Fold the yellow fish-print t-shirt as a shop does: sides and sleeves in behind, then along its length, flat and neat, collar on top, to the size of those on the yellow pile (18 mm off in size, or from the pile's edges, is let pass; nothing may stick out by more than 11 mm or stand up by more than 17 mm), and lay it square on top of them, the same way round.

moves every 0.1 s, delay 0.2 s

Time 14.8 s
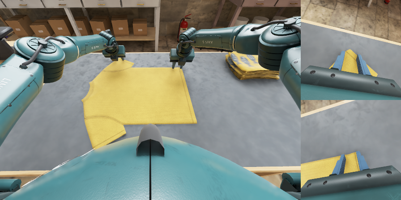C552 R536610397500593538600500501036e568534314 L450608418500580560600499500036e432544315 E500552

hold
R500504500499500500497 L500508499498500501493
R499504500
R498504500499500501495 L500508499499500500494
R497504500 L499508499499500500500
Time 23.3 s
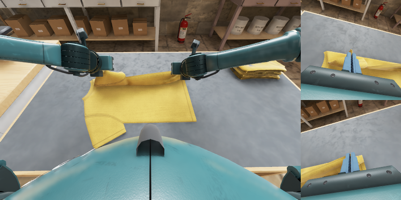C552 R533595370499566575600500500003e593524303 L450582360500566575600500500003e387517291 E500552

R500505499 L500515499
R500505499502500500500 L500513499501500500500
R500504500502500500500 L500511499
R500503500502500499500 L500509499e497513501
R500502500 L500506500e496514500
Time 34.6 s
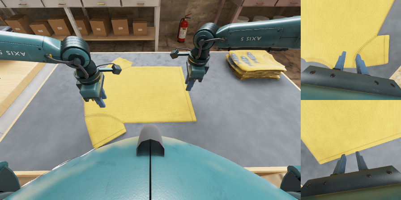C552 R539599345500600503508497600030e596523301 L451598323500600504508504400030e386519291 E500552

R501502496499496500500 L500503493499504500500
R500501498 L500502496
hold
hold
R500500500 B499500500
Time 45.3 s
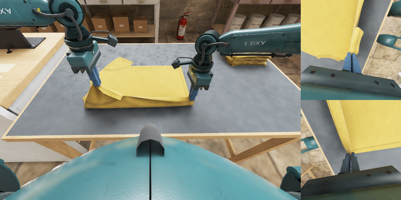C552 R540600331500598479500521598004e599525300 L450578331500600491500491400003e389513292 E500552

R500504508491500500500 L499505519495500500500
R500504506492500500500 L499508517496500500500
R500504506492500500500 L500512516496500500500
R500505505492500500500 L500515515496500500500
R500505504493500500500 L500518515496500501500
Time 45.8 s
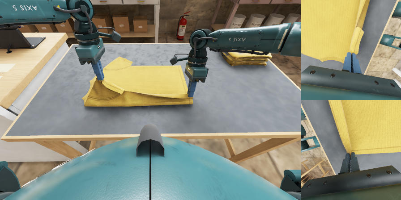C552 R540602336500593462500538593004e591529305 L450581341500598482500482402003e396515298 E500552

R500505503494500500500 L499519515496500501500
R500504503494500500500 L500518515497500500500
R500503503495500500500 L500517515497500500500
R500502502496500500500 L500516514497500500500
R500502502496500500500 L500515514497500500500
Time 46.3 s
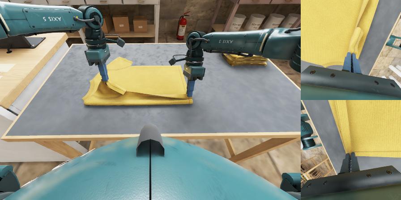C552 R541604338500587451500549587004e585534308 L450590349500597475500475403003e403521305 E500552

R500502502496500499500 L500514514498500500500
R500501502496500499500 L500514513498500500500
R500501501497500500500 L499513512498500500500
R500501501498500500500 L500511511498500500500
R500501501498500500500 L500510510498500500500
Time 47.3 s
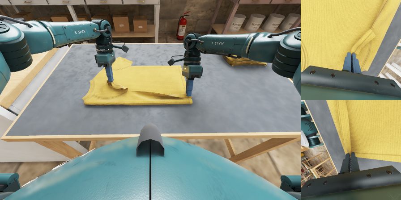C552 R540605339500582443500557582004e579538311 L450602361500594467500467406003e419534313 E500552

L500503504499500501500
hold
L500501501500500500500
hold
hold
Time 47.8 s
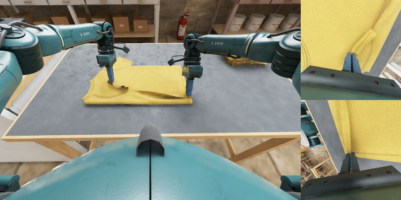C552 R540605339500582443500557582004e579538311 L450604363500594465500465406003e423537314 E500552

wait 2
R500501501 L500502502
R500502502500500500510 L500505505500500500506
R500502503502500500505 L500506506501500500500
R500501503506500500510 L500504505502500500512
R500501503509500500500 L500502504503500500500
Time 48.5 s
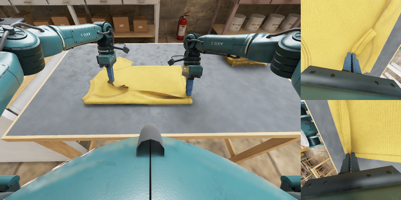C552 R540606340500582443500557582007e579538311 L450605364500594466500466406005e424538314 E500552

R500501504511500500515 L500501505504500500510
R500501506512500500500 L500501507505500500500
R500500507511500500500e511488494 L500500507505500500500
R500501505508500500500 L500500505504500500500
R501500504505500500500 L499500504
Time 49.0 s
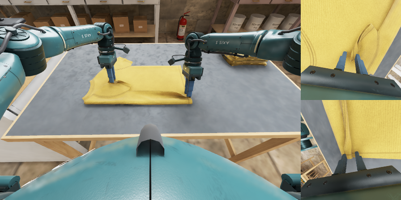C552 R540606342500590457500543590026e584535309 L450606367500596471500471404026e424538314 E500552

R501501505505500500500 L499500505502500500500
R500500507506500500500 L500500507503500500500
R499500508506500500500 L500500509505500500500
R500500511507500500500 L500500510507500500500
R500500513508500500500 L500499512508500500500
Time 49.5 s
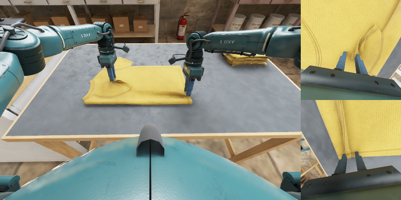C552 R540607345500595468500532595026e586532308 L450607370500597477500477403026e424538314 E500552

R500499514509500500500 L500498513507500500500
R500499515510500500500 L500498513507500500500
R501498515510500500500 L500496513507500500500
R500494515509500500500 L500492512506500500500
R499489515509500500500 L500488512505500500500
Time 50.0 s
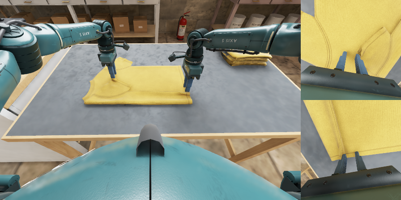C552 R540607351500599483500517599026e587530307 L450606376500599489500489401026e423536314 E500552

R499484514509500500500 L500485511505500500500
R500482511508500500500 L500484508505500500500
R500482508 L500485505
R500485506 L500488503
R500491503 L500493502
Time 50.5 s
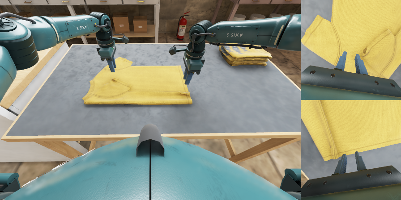C552 R540601359500600499500501600026e589526306 L450600382500600499500499400026e422533313 E500552

hold
hold
hold
B505500500
B517500500
B532500500
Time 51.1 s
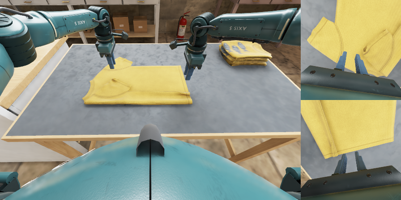C552 R540596360500600500500500600026e588525306 L450596382501600500500500400026e423531313 E500552

B546500500
B553500500
B553500500
B545500500
B532500500
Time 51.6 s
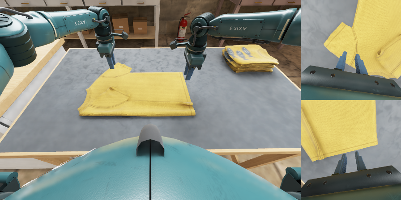C552 R540596360500600500500500600026e588525306 L450596383500600500500500400026e423531313 E500552

B514500500
hold
hold
hold
hold
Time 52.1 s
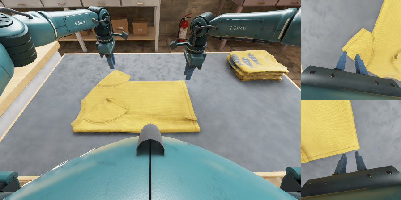C552 R540596360500600500500500600026e588525306 L450596382500600500500500400026e423531313 E500552

hold
hold
R500502501 L500502501
R499505502 L500504502
R499508503 L500507502
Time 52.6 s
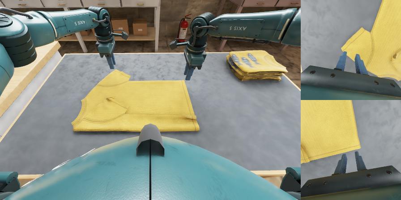C552 R540596360500600500500500600026e588525306 L450596383500600500500500400026e423531313 E500552

R499509504 L500509503
R498511506 L499512504
R498513506 L499513504
R498514506 L500514504500500501500
R498514506 L500513504
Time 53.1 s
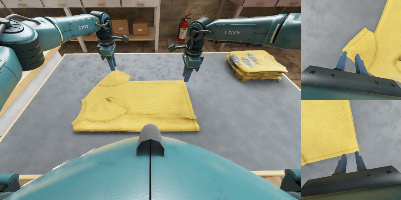C552 R540601362500600500500500600026e586527307 L450601384501600500500500400026e425534314 E500552

R498514505 L500513503
R499513503 L499512502
R500512501 L499511501
R500510501 L500510501
R500508500 L500508501
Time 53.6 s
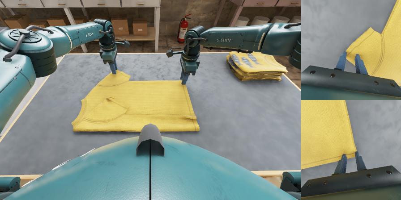C552 R539608365500600500500500600026e583532309 L449608386500600500500500400026e429540315 E500552

R500506500 L500506500
L500507500
R500504500500500500493 L500507499500500500493
R500505499
R500504498500500500490 L499507498499500500490
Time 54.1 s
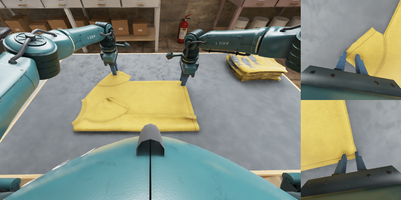C552 R539610365500600500500500600026e583533310 L449609387500600500500500400026e431542315 E500552

R500504498 L499507497
R500505498500500500496 L500507497499500500495
L500507496
R500504498499500500496 L499507496499500500497
R500504497 L499507496
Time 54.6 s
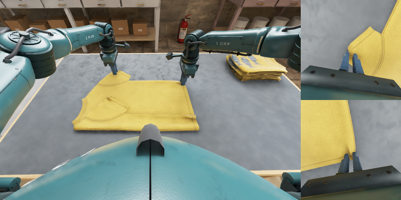C552 R539610364500600501500499600012e584533310 L449609386500600501500501400011e428541315 E500552

R501504497500500500497 L499507497499500501497
R501504497 L499507496
R501505498 L499507496
R500505497 L499507496
R500504496 L499507496499500500500
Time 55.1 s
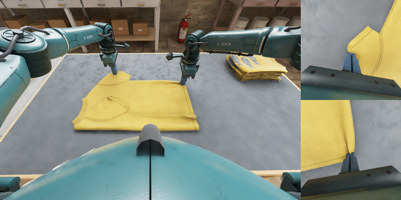C552 R539610363500600501500499600002e584533309 L449609384500600501500501400002e426540315 E500552

L500507496
hold
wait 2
R501502499 L499503498
R501500499 L499500497
R501499499 L500498497
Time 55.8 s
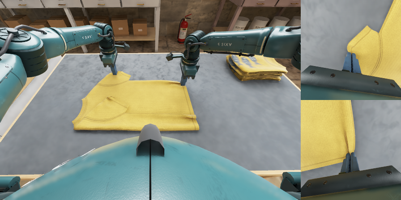C552 R539610362500600501500499600002e585532309 L449609384500600501501501400002e424539314 E500552

R500498499 L500496496
L500494495
L500494494
L500494493
R500499500 L500493491
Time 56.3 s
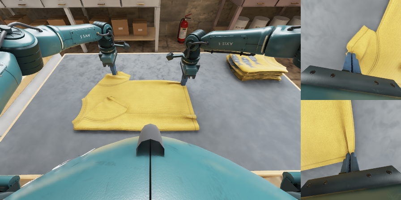C552 R539610362500600500500500600002e585532308 L449608382500600500501500400002e422537314 E500552

R500499499 L500490490
R500499498 L500487489
R500499498 L500485488
R500498498 L500484487
R500497497 L500483486
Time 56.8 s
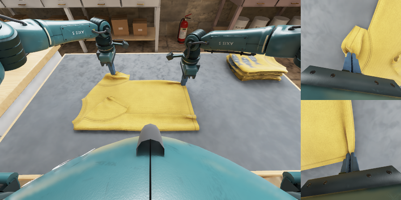C552 R539609361500600500500500600002e586532308 L449603377500600500501500400002e416532312 E500552

R501496496 L500482485
R501495496 L501482484
R500494495 L501483484
R500492494 L500483484
R500491493501500500500 L500482484e489485491
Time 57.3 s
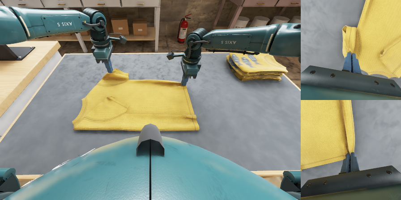C552 R539607360500600500500500600002e587530307 L449594369500600500500501400002e408525308 E500552

R500489492503500500500 L500482484501500499500e489485491
R500487490504500500500 L500482484
R500487489505500500500 L500483484502500500500
R500488488506500500500 L501485484
R500491487506500500500 L501489483502500500500
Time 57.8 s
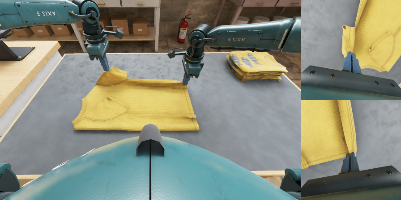C552 R539602355500600504500496600002e591526305 L449585360500600502501501400002e402518303 E500552

R500494487506500500500e510488491 L500493482502500500500
R500497487508500500500e512491490 L500496482503500500500
R500499487509500500500e511495491 L500499481503500500500
R501502487509500500500 L500501480504500500500
R501503487510500500500 L500502479504500500500
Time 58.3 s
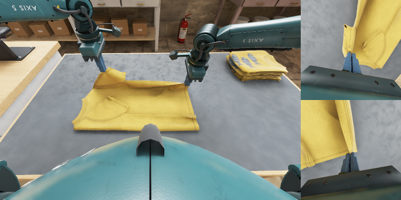C552 R539598349500599516500484599002e597521300 L449580351500600506501506400002e395514297 E500552

R501503488510500500500 L500503481504500500500
R500503490509500500500 L500504482503500500500
R500505491508500500500 L500507483503500500500
R500506492508500500500 L500511484503500500500
R500507493508500500500 L500514484503501500500
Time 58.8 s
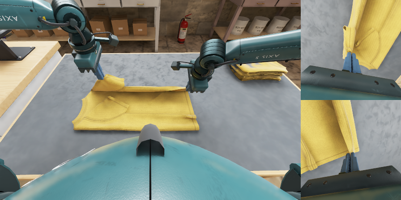C552 R539599342500594533500467594002e602521296 L449581341500599513501513401002e389513291 E500552

R500507494507500500500 L501515485502500500500e495502496
R500507494506500500500 L500516486502500500500e496502497
R500506495506500500500 L501516486503500500500
R500505496505500500500 L500515486503500500500
R500504496505500500500 L500514486
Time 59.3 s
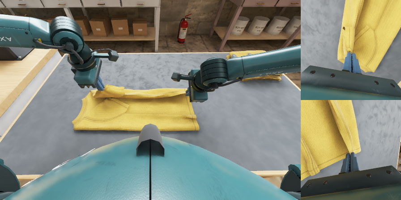C552 R539603338500589546500454589002e605524295 L449588333500598519500519402002e385515289 E500552

R500503496504500500500 L500513486502500500500
R501503497504500500500 L500513487503500500500
R500503498503500500500e499501501 L500511488503500500500
R500502498503500500500 L500511489502500500500
R500501498503500500500 L500510490502500500500
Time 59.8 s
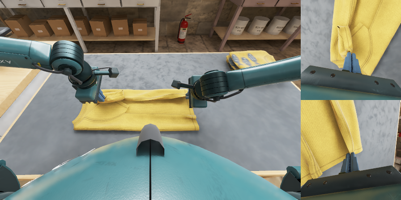C552 R539605336500585553500447585002e605527295 L449596325500597524500524403002e383518288 E500552

R501502498 L500509491502500500500
R500502499501500500500 L500507492502500500500
L500506493
R500500499501500500500 L500506494501500500500
L500505495
